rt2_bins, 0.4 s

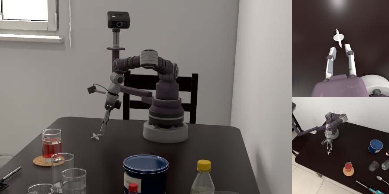R 220 -93 51, 19 -16 -97, -65 -76 0, 26. Camera 1112 1249 526, -61 -76 -22, -78 62 3

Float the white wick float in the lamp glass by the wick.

0 129 127 124 128 128 128 183
